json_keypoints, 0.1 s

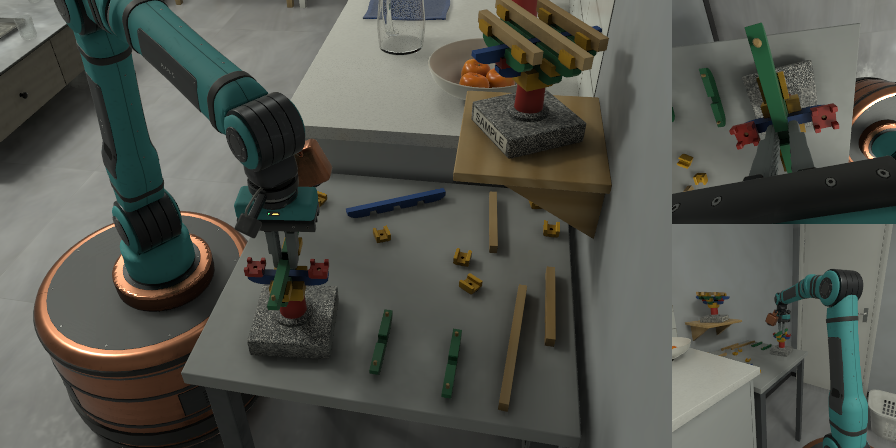R 543 -453 155, 0 0 -100, -100 -3 0, 13. Base. Camera 762 -1138 805, -15 76 -64, 99 14 -7
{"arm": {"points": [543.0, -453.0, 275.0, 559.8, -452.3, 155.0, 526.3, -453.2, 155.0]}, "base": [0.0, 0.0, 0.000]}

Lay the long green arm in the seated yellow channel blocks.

{"arm": {"points": [542.9, -452.3, 269.5, 553.1, -451.8, 149.5, 532.9, -452.3, 149.5]}}
